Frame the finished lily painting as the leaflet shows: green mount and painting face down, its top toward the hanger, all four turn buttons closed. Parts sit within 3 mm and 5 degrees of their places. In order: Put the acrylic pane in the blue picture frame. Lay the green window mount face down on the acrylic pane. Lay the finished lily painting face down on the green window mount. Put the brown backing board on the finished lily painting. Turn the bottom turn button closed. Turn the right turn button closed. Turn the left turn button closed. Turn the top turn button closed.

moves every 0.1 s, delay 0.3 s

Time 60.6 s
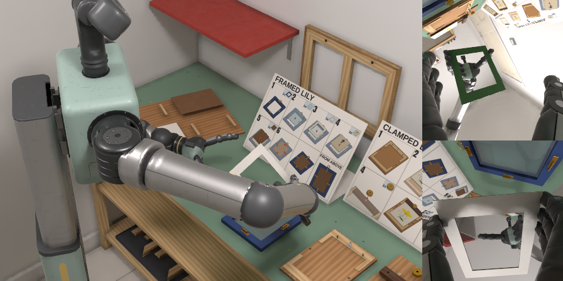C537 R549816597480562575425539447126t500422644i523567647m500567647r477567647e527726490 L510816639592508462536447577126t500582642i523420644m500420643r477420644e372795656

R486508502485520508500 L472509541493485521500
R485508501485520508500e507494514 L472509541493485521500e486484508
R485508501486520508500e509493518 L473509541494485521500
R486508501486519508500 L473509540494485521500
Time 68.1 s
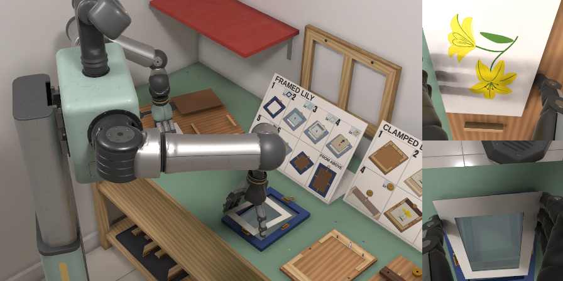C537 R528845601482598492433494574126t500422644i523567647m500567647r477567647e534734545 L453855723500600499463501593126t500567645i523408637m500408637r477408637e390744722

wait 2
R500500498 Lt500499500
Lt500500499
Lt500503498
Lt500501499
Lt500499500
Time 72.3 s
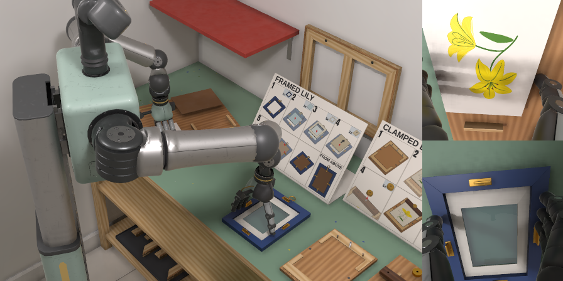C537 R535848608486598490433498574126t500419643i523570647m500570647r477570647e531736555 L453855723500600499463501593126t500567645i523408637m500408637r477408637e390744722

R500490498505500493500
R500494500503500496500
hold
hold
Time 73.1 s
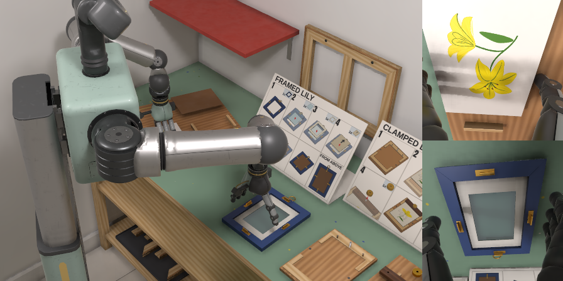C537 R537839608501600500432501573126t500418641i523579643m500579643r477580643e534729545 L453855723500600499462501593126t500567645i523408637m500408637r477408637e390744722

Lm500509504r500509504
Li500505501m500505501r500505501
Lt500499500m500504501r500504501
Lt500499499i500504501m500505501r500505501
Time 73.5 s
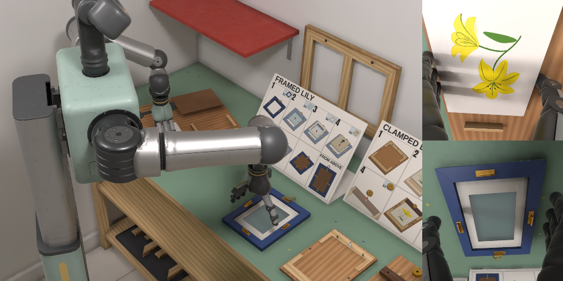C537 R536840607501600500432501573126t500418641i523579643m500579643r477580643e534729545 L453855723500600499463501593126t500567645i523419644m500420644r477420644e390744722

Lt500501499i500507502m500507502r500507502
Lt500501498i500509502m500508502r500508502
Lt500499500m500510503r500510503
Lt500495501i500505502m500511503r500511503
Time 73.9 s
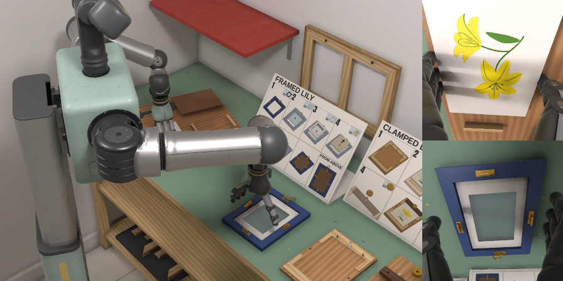C537 R536840608501600500432501573126t500418641i523579643m500579643r477580643e534729545 L453855723500600499463501593126t500569644i523423645m500424645r477425645e390744722

hold
hold
L499496499t500486505m500503500r500503500
L499492499t500478507m500504500
L499486499t500474507m500505500
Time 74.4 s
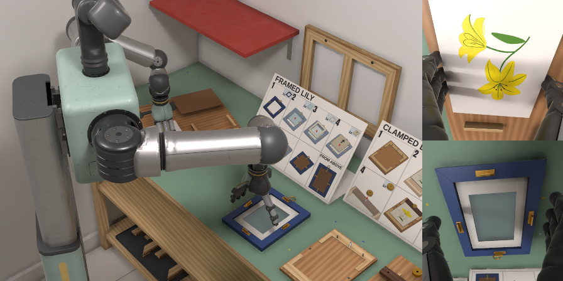C537 R536840608501600500432501573126t500418641i523579643m500579643r477580643e534729545 L453855723500600499463501593126t500574642i523429646m500431647r477431647e390744722

L498482499t500474507m500509502r500507501
L498481498t500474506m500514504r500512503
L499484499m500516504r500517504
L499490499
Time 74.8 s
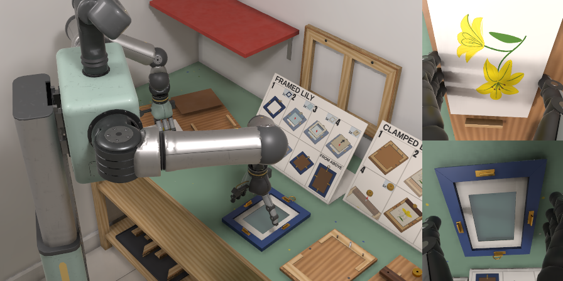C537 R536840608501600500432501573126t500418641i523579643m500579643r477580643e534729545 L453852723500600499463501593125t500570644i523427646m500428645r477428645e389742722

hold
hold
hold
R498498500502499501500 L500495499t500500498m500510504r500510504
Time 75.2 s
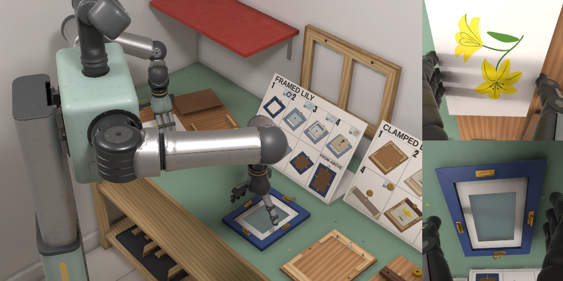C537 R536840607501600500432501573126t500418641i523579643m500579643r477580643e534729545 L453846723500600499463501593124t500569646i523425645m500427644r477427644e386743721

R497496501504499502500 L500491498499500500500m500511504
R496493503506499505500 L503487494497499498500t500499497m500511504r500510504
R494491505509499508500 L507484489495499496500t500495499m500512504r500511504
R491490506512498510500 L512482484492499493500t500489503m500513504r500511504
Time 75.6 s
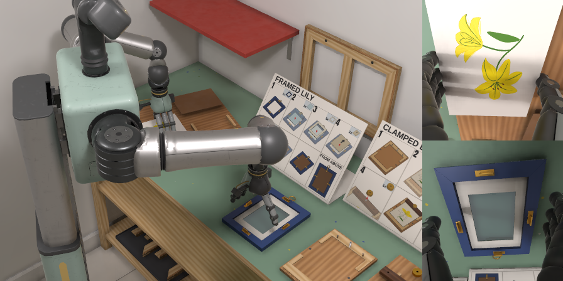C537 R536839608500600501431500573126t500418641i523579643m500579643r477580643e534729544 L453845723500600499463501593125t500570645i523426645m500427644r477428645e386742721

R491489507513498511500 L515481480490498491500t500481506i500503501r500510503
R491488508514498511500 L517482478489498491500e493507495
R491487509514498511500 L518484478488499490500t500491505m500499499r500499498e495505496
R491488509514498511500 L518484478488499490500t500486507m500499498r500497497e495508495
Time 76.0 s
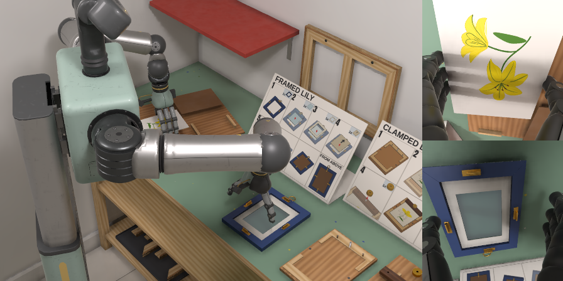C537 R534836611489599513431483570126t500418641i523579643m500580643r477580643e535730536 L456839719506599491462511592125t500576641i523431647m500433647r477434648e383745719

R491489509514498511500 L518484478488498490500t500485507m500498497r500496497
R491488508514498511500e498509485 L518484478488498490500t500481507m500501498r500500498
R491488508514497511500 L518485478488498490500t500478506m500506501r500506501
R491489509514497512500 L518485478488498490500t500481504m500512504r500512504
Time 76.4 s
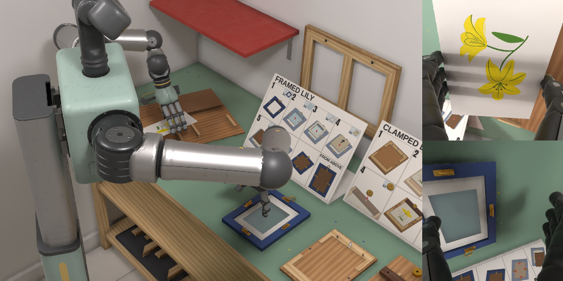C537 R529831615473591532434458562126t500418641i523579643m500580643r477580643e535733525 L465832709521594475462532587126t500574643i523430647m500430646r477430646e379749716

R491490508514498512500 L518485478488498490500
R491489508514498511500 L518485478488499490500
R491488508514498511500 L518485477488499490500t500501497m500509504r500508504
R490489509514498511500 L518486478488498490500t500505495r500508504
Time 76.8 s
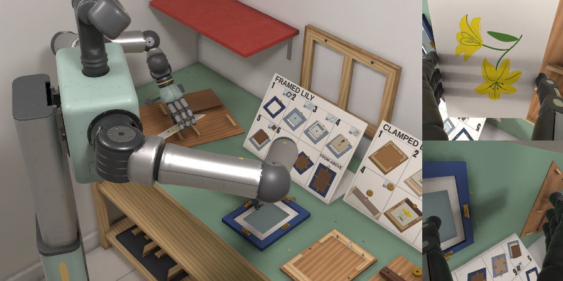C537 R525826620456576548441435548126t500418641i523579643m500580643r477580643e534737519 L474826700536584459466552578125t500569647i523425645m500426643r477427643e378754712

R490489510514498511500 L518485477488498490500t500507494m500508504r500508504
R490489509514498511500 L518485477488498490500t500503497m500510504r500510504
R490489509514498511500 L518486478488498490500t500494502m500509504r500509503
R490490509514498512500 L517486477488498489500t500482506m500507502r500506501
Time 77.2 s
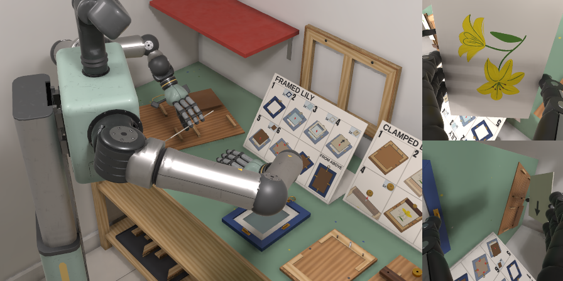C537 R521821624443556560452418531126t500418641i523579643m500580643r477580643e532745517 L483819690548569447473570566126t500574643i523429647m500430646r477430646e377760709

R490489510514497512500 L518485477488498489500
R489489510514497511500 L518486477488499490500t500483508m500494496r500495496
R489489511514498511500 L518486477488499490500t500484508m500494496r500494496
R489489511513498511500 L518486478489498490500t500484507m500494496r500495496
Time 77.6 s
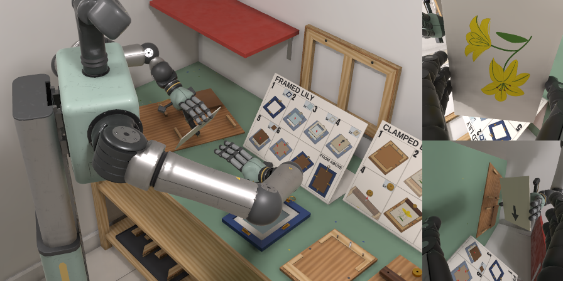C537 R517816629433532567467406511126t500418641i523579643m500580643r477580643e530753518 L492813680560550437484584552125t500578640i523433648m500435649r477435649e377769704

R487489512513498511500 L518486478489498490500t500480507m500499498r500501499
R486490512512499510500 L515488480490498491500t500480505m500507501r500507503
R486491511510499508500 L512490483491498493500t500484504m500512504r500508505
R488493509506499505500 L508493488494499495500
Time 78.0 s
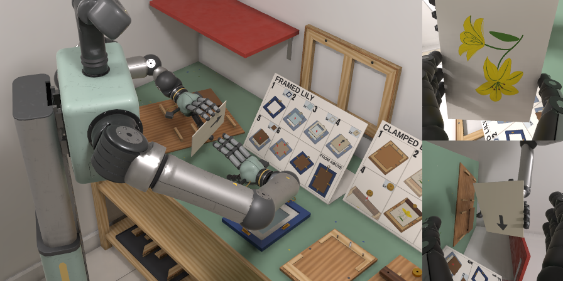C537 R512810634427506568483402491126t500418641i523579643m500580643r477580643e526762523 L500807670567529432496593536126t500571645i523427646m500426644r477427643e380778697

R492496506503500502500 L505495493497500497500t500503496
R496498503 L502497496t500507494
R498499500 Lt500508494m500509503
Lt500507495
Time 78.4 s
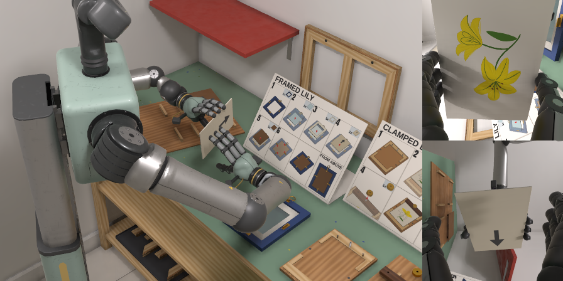C537 R507807639426488566495403477126t500418641i523579643m500580643r477580643e522769528 L507802663571513431506597524125t500568647i523425645m500426643r477425644e383785691

Lt500498500i500503501m500505501r500504502
Lt500487504m500505501
Lt500475509
R499499501501498500500 Lt500475508
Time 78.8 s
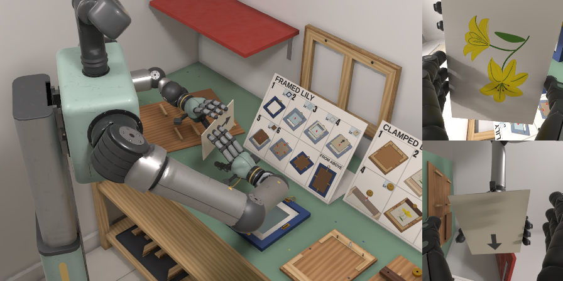C537 R506806640426487566496403476126t500418641i523579643m500580643r477580643e522770529 L507801663571511430507597523126t500579640i523432648m500433646r477433647e384786691

R499500504501495500500 Lt500475507r500504501
R497500508502492500500 Lt500475507r500507502
R496500512503490500500 Lt500475507m500510503
R493499513502491500500 Lt500475506
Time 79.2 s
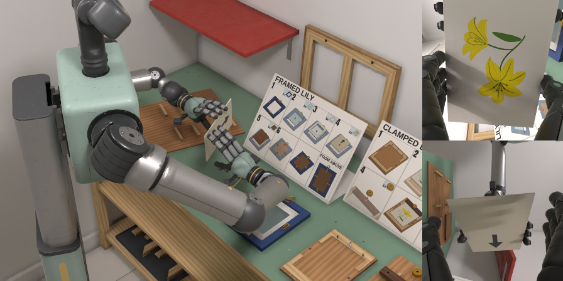C537 R506806640425487565496403475126t500418641i523579643m500580643r477580643e522770530 L507801663571511430507597523125t500573643i523430647m500430645r477430647e384786691

R488497512501494500500
R487496508
R490497504
R493498502
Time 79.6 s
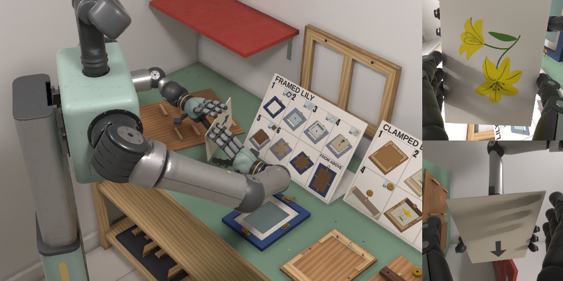C537 R504807645418485555500404472126t500418641i523579643m500580643r477580643e522767545 L507802663571511430507597523125t500569646i523428646m500427644r477427646e384786691

hold
L500499499499499500500
hold
hold
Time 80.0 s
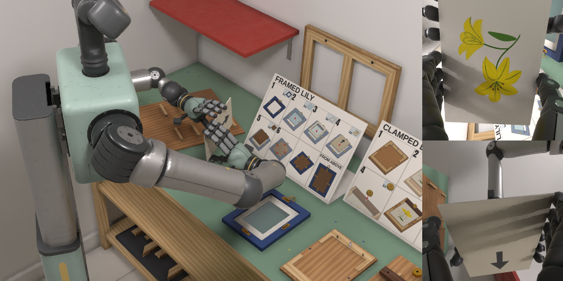C537 R500806648416484553500404472126t500418641i523581643m500580643r477580643e521767547 L507802663571511430507597523125t500569646i523427646m500427644r477426646e384786691

R498499499t500504503i500499500m500501500r500496502
Rt500506504i500499500r500494503
R498500499i500500501r500499500
Rt500505502i500501500m500499500
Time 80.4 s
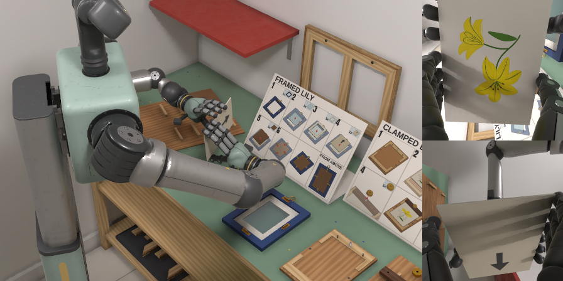C537 R500806648416484553500404472126t500418641i523581643m500581643r477580643e521767547 L507802663571511430507597522125t500569646i523427646m500427644r477426646e383786691

Rt500504501
Rr500499500
Rt500499500r500501500
hold
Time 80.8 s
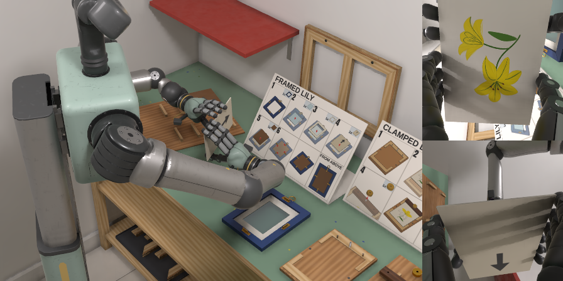C537 R500806648417484553500404472126t500425645i523583642m500582642r477580643e521767547 L507802663571511430507597522125t500569646i523427646m500427644r477426646e383786691

Rt500499500m500499500
Rt500502500i500499500m500499500
Rm500501500
Rt500501500m500501500
Rt500498500m500501500
hold
Rt500499500i500499500r500499500
Rt500502500
Ri500500501
Rt500501500i500501500
Rt500498500
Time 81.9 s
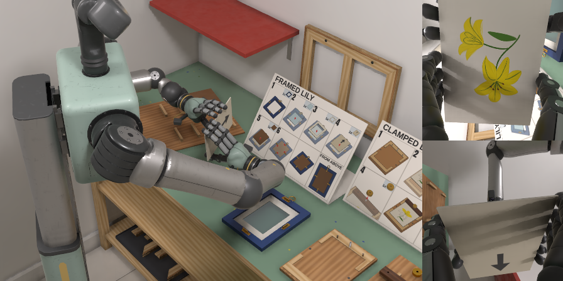C537 R499806648416484553500404472126t500425645i523583641m500584641r477582642e521767547 L507802663571511431507597522125t500569646i523427646m500427644r477426646e383786690

hold
Rt500500499
Rt500502500
hold
Rt500498500
hold
Rt500499500
Rt500502500
hold
Rt500501500
Rt500498500
hold
Rt500499500
Rt500502500
hold
Rt500501500
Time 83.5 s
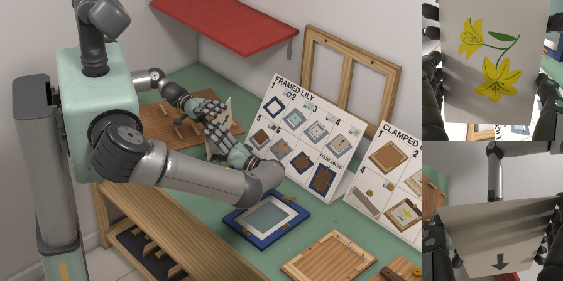C537 R499806648416484553500404472126t500426645i523585641m500584641r477582642e521767547 L507802663571511431507597522125t500569646i523427646m500427644r477426646e383786690

Rt500498500
hold
Rt500501500
Rt500503500
Rt500502500
Rt500498500
Rt500497499
Rt500499500
Rt500502500
Rt500501500
hold
Rt500498500
hold
Rt500501500
Rt500503500
Rt500502500
Rt500498500
Rt500497499
Rt500499500
Rt500502500
Rt500501500
hold
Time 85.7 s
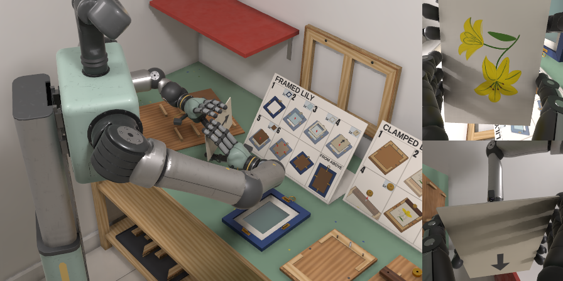C537 R499806648416484553500404472126t500425645i523585641m500584641r477582642e521767547 L507802663571511431507597522125t500569646i523427646m500427644r477426646e383786690

Rt500498500
hold
Rt500500501
Rt500503500
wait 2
Rt500498500
Rt500496499
Rt500498500
Rt500501500
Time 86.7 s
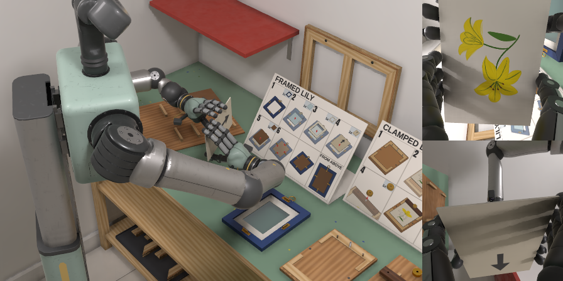C537 R499806648416484553500404472126t500425645i523585641m500584641r477582642e521767547 L507802663571511431507597522125t500569646i523427646m500427644r477426646e383786690

hold
hold
Rt500499500
hold
hold
Rt500501500
hold
hold
Rt500499500
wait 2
Rt500501500
Rt500502500
Rt500501500
Rt500499500
Rt500498500
Rt500499500
Rt500502500
hold
Rt500501500
Rt500498500
hold
Rt500499500
Rt500502500
hold
Rt500501500
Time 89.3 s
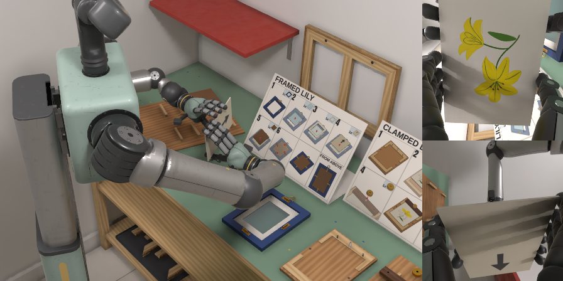C537 R499806648416484553500404472126t500425645i523585641m500584641r477582642e521767547 L507802663571511431507597522125t500569646i523427646m500427644r477426646e383786690

Rt500498500
hold
Rt500500499
Rt500502500
hold
Rt500498500
hold
Rt500499500
Rt500502500
hold
Rt500501500
Rt500498500
hold
Rt500500499
Rt500503500
Rt500502500
Rt500498500
hold
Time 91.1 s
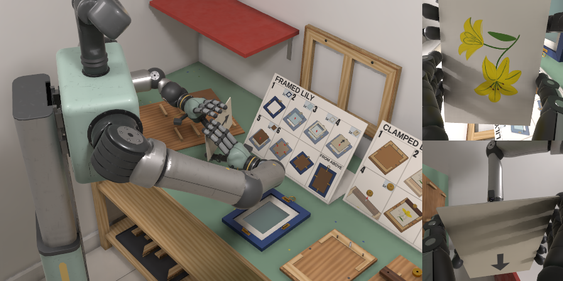C537 R499806648416484553500404472126t500425645i523585641m500584641r477582642e521767547 L507802663571511431507597522125t500569646i523427646m500427644r477426646e383786690

Rt500499500
Rt500502500
hold
Rt500500499
Rt500498500
Rt500497500
Rt500499500
Rt500503500
hold
Rt500499500
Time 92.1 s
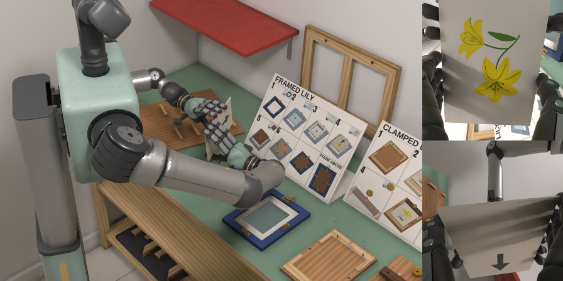C537 R499806648416484553500404472126t500423645i523585641m500584641r477582642e521767547 L507802663571511431507597522125t500569646i523427646m500427644r477426646e383786690

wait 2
Rt500502500
hold
Rt500501500
Rt500498500
hold
Rt500500501
Rt500502500
Rt500503500
hold
Rt500499500
Rt500497499 Lt500500499i500505502m500509503r500507503
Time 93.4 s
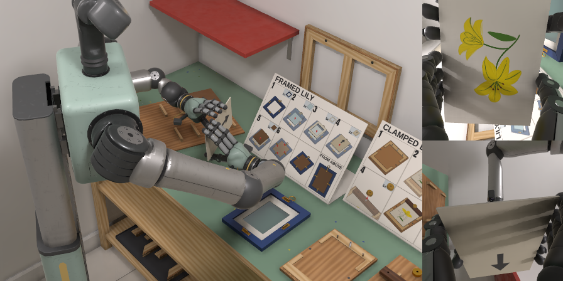C537 R499806648416484553500404472126t500426646i523585641m500584641r477582642e521767547 L507802663571511431507597522125t500569646i523427646m500427644r477426646e383786690

Rt500498500 L498499499t500500499i500501501m500502501r500502501
R500499498t500501500 Lt500499500i500499500m500499500r500499500
Rt500501500 L498499500t500498501
R501499497 L498499501t500499502i500498500m500498500r500498500
R502500497t500499500 L495499503i500498500m500498500
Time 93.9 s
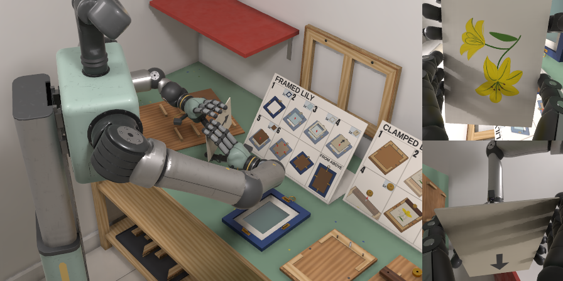C537 R499806648417484553500404472126t500425645i523585641m500584641r477582642e521767547 L507801663571511431507597522126t500572644i523429647m500428645r477427646e383786690

R504501495 L490498507501500500500t500502502i500496499m500496500r500497499
R507502491498500498500 L482498515502499500500t500507498i500494497m500494498r500495497
R509504487496501496500t500498499i500497502m500496502r500499501 L475501521503498502500t500510495i500492495m500493497r500493495
R509505485493502494500t500502501i500495503m500494503r500497502 L475508521508494504500t500510494i500492495m500494497r500493496
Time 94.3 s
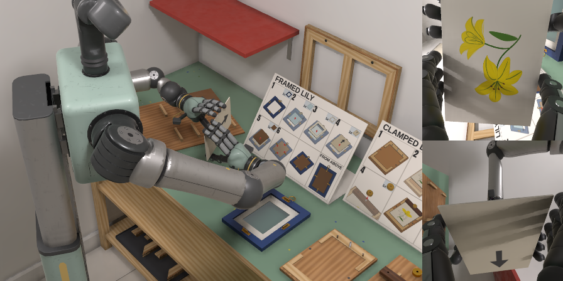C537 R500806648417484553500404472126t500425645i523585641m500584641r477581642e521767547 L506801664571511431507597522126t500572645i523425646m500425644r477424645e382786691

R508506484492502493500t500506502i500493503m500493503r500495502 L480514516512491505500t500507496i500496497m500497498r500496498
R507506484491502492500t500508503i500494503m500494503r500494503 L486518510513489506500t500504497r500499499
R506507484491502492500t500507502i500495502m500495502 L490519506514489507500r500501500
R506507485491501492500t500496498i500499501m500499501r500499501 L493518505514489506500
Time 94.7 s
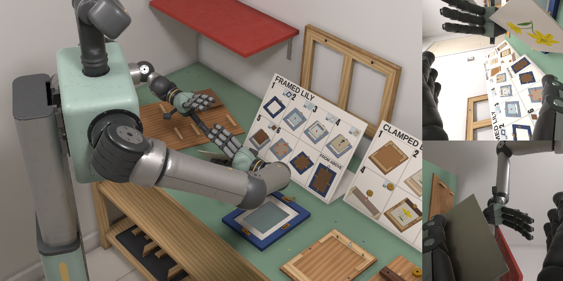C537 R504808643417492555495403478126t500424645i523582642m500581643r477580643e524764542 L497803672574518435502596529126t500581642i523418642m500417642r477418642e374780690

R506507486491501492500t500496498i500497502m500497501r500497501 L494518504515489506500
R505506486491502493500m500494501r500496501 L496516503515489505500
R504506486491502493500t500500499i500496501m500493501 L497515502515489504500
R504507486491502492500t500504499i500495500m500494500r500495500 L498514502515489504500
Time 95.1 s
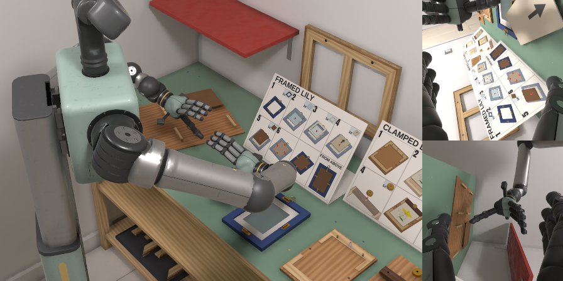C537 R507812637418510557482402492126t500430647i523576645m500575646r477575646e528758535 L492812677580537453487588547126t500584640i523417641m500417641r477417641e365778683

R505506486492502492500t500504500i500495500m500495500r500495500 L499513503516490504500
R505506486492502492500t500504500i500495500m500495500r500495500 L501513504516490504500
R505507486491502492500t500503500i500494500m500495500r500495500 L502512504515490503500
R505507486491502493500t500503500i500495500m500495500r500495500e506483494 L504511504516489503500
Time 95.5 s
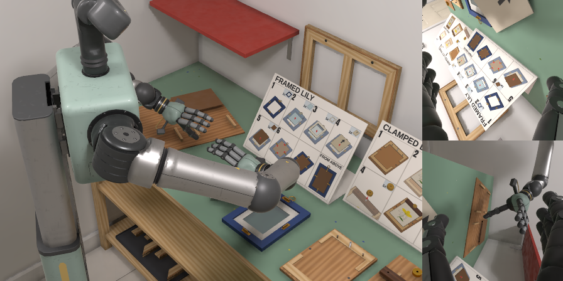C537 R510815632422527557471404506122t500428645i523572646m500568647r477571647e531752529 L491819679583550477473574562126t500584640i523417641m500416641r477417641e360779674

R505506486491501493500t500503500i500495500m500495500r500495500e505483496 L506510506516489504500
R505506487491501492500t500503500i500495500m500495500r500495500 L508508509516490505500
R505507487491502492500t500503500i500495500m500495500r500495500 L509508513515489506500
R504507487491502492500t500503500i500495500m500495500r500495500 L510508517514489507500
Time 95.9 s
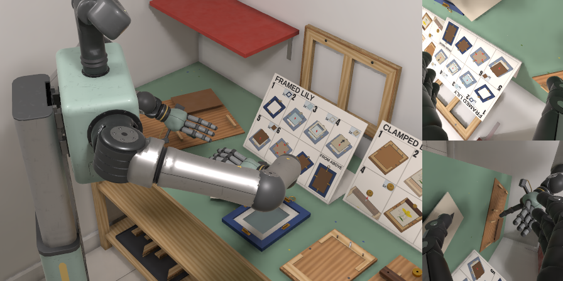C537 R513819626428543555461410519111t500433645i523564647m500561647r477563647e533746524 L493825682582558503458556572126t500584640i523417641m500416641r477417641e360785661

R504506487491502492500t500504500i500495500m500495500r500495500 L510508520513489509500
R504506487491502493500t500504500i500495500m500495500r500495500 L508508525510488511500
R505507487491502493500t500504499i500495500m500495500r500495500 L505509529507487513500
R505507488491502492500t500504499i500495500m500495500r500495500 L502511534505488514500
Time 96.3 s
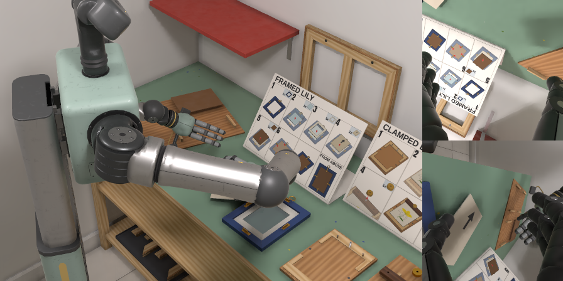C537 R515823620436558550451419532101t500436645i523559646m500555647r477558647e534741521 L496829688574562528443535574126t500584640i523417641m500416641r477417641e368794645

R504507488491502492500t500504500i500495500m500495500r500495500 L498512538502489515500
R503507488491502493500t500505500i500494500m500495500r500495500 L492511545498492516500e538513525
R503507488491501492500t500505500i500494500m500495500r500495500 L488510552495496516500e542512514
R504506488491501492500t500506500i500494500m500495500r500495500 L485508554493500515500e553512500
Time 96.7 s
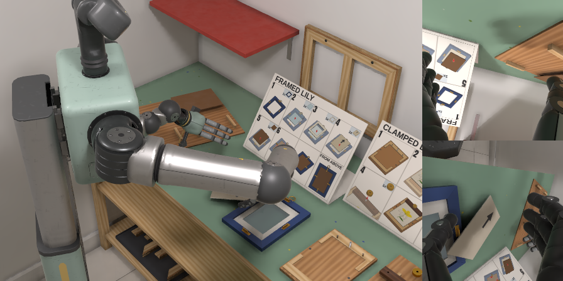C537 R518826614445571544444430544091t500441645i523553646m500549647r477552647e534736520 L499834701554570546426514566126t500584640i523416641m500416641r477417641e385803639

R504507487491502492500t500505500i500495500m500495500r500495500 L483507553491503515500
R504507487491502493500t500505500i500495500m500495500r500495500 L482507550490507514500
R505508487491502493500t500505500i500495500m500495500r500495500 L481506551490509513500
R504508488491502492500t500506500i500495500m500495500r500495500 L481506549490510512500
